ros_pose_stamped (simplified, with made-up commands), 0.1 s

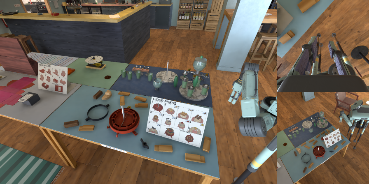R 412 83 259, 0 0 -100, 0 -100 0, 30. Base. Camera 44 1008 952, 70 -35 -62, -47 -88 -4
pose: {position: {x: 0.4123, y: 0.0833, z: 0.2586}, orientation: {x: -1.000, y: 0.001, z: -0.001, w: 0.002}}
gripper: {position: 0.0303}
base: {forward: 0.0000, left: 0.0000, turn_left: 0.000}

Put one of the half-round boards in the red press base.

pose: {position: {x: 0.4120, y: 0.0835, z: 0.2587}, orientation: {x: -1.000, y: 0.001, z: -0.002, w: 0.001}}
base: {forward: 0.0032, left: -0.0059, turn_left: 0.000}
